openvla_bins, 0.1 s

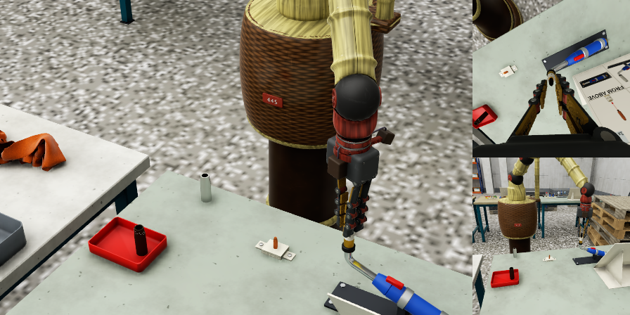R 216 123 1528, 3 82 57, 59 45 -67, 19. Base. Camera 1209, -3 -82 -58

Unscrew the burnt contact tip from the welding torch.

128 128 129 129 165 155 37 128 128 128
